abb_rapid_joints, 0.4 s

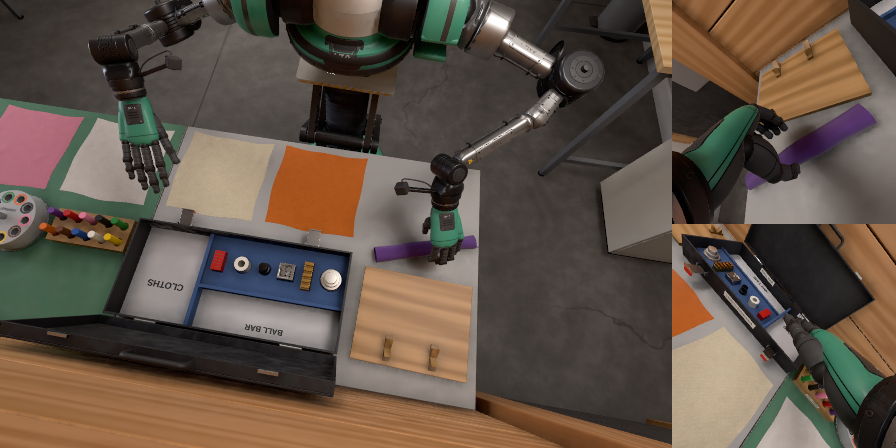R joints -3 59 34 127 74 -85 0, 418 -362 995, 3 0 -100, 94 33 3, 29, tips 56 104 74, 27 144 97, 5 153 102, -18 145 97, -40 123 85. L joints 69 76 -77 125 39 -70 77, 476 293 859, 1 0 -100, -95 -32 -1, 57, tips 15 -10 124, 21 -82 125, 4 -83 125, -12 -83 122, -28 -84 110. Torso joints 234. Base. Camera 771 96 1687, -34 -5 -94, -18 98 1
T_ROB_R: MoveAbsJ [-3.2,59.3,33.6,126.7,74.4,-84.6,0.3], vmax, fine, tool0;
T_ROB_R: g_MoveTo 29.4;
T_ROB_R: Set_thumb [55.8,104.0,74.3];
T_ROB_R: Set_index [26.6,143.7,97.0];
T_ROB_R: Set_middle [4.6,153.1,102.2];
T_ROB_R: Set_ring [-17.5,144.8,97.4];
T_ROB_R: Set_little [-39.8,122.7,85.1];
T_ROB_L: MoveAbsJ [69.1,76.3,-77.5,124.9,38.8,-69.7,77.3], vmax, fine, tool0;
T_ROB_L: g_MoveTo 57.1;
T_ROB_L: Set_thumb [14.8,-10.4,124.3];
T_ROB_L: Set_index [20.7,-81.9,125.2];
T_ROB_L: Set_middle [3.9,-83.1,125.3];
T_ROB_L: Set_ring [-12.2,-83.3,121.8];
T_ROB_L: Set_little [-27.5,-84.1,109.5];
Set_torso [233.8];
Set_base [0.0,0.0,0.0];

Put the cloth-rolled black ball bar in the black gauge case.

T_ROB_R: g_MoveTo 29.3;
T_ROB_R: Set_thumb [55.9,104.5,74.7];
T_ROB_R: Set_index [26.5,143.8,96.2];
T_ROB_R: Set_middle [4.5,153.2,102.1];
T_ROB_R: Set_ring [-17.5,144.2,98.1];
T_ROB_R: Set_little [-39.7,123.3,84.8];
T_ROB_L: MoveAbsJ [68.5,76.0,-77.8,124.5,37.9,-69.1,77.7], vmax, fine, tool0;
T_ROB_L: g_MoveTo 51.1;
T_ROB_L: Set_thumb [15.3,-11.9,124.4];
T_ROB_L: Set_index [20.7,-81.5,125.3];
T_ROB_L: Set_middle [3.9,-81.2,125.3];
T_ROB_L: Set_ring [-12.2,-81.5,121.8];
T_ROB_L: Set_little [-27.5,-83.7,109.4];
Set_base [-0.2,0.1,0.0];
